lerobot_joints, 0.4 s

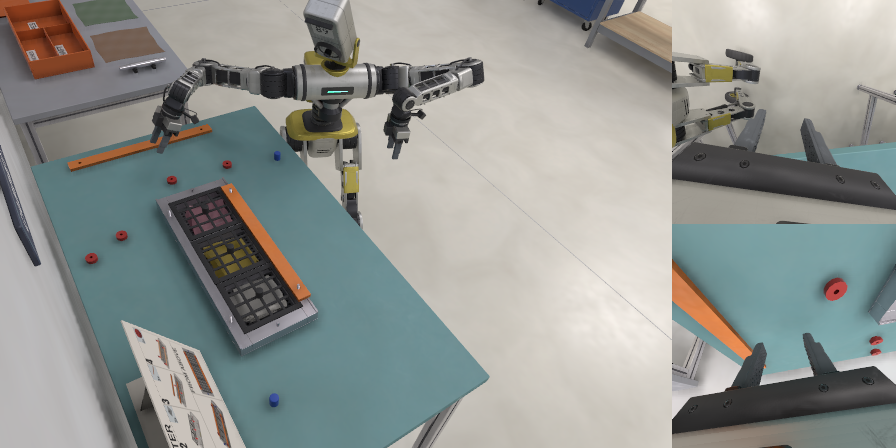R joints 108 132 -89 120 62 -90 -129, 177 -634 99, 20 -46 -86, 92 38 1, 52. L joints 128 48 -110 126 -64 84 -18, 329 164 142, 0 0 -100, 100 1 0, 50. Torso joints 353. Base. Camera 1661 -424 1267, -65 21 -73, 20 98 9
{"right_j1.pos": 108.0, "right_j2.pos": 132.1, "right_j3.pos": -89.0, "right_j4.pos": 119.7, "right_j5.pos": 62.5, "right_j6.pos": -89.6, "right_j7.pos": -129.2, "right_grip.pos": 47, "left_j1.pos": 128.3, "left_j2.pos": 48.0, "left_j3.pos": -109.9, "left_j4.pos": 125.6, "left_j5.pos": -64.3, "left_j6.pos": 83.8, "left_j7.pos": -17.9, "left_grip.pos": 45, "t1.pos": 352.8, "forward.pos": 0.0, "left.pos": 0.0, "turn_left.pos": 0.0}

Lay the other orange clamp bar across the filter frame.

{"right_j1.pos": 104.0, "right_j2.pos": 129.8, "right_j3.pos": -82.9, "right_j4.pos": 99.8, "right_j5.pos": 76.1, "right_j6.pos": -98.2, "right_j7.pos": -144.7, "right_grip.pos": 47, "left_j1.pos": 128.3, "left_j2.pos": 48.0, "left_j3.pos": -109.9, "left_j4.pos": 125.6, "left_j5.pos": -64.3, "left_j6.pos": 83.8, "left_j7.pos": -17.9, "left_grip.pos": 45, "t1.pos": 352.4, "forward.pos": 0.0, "left.pos": 0.0, "turn_left.pos": 0.0}
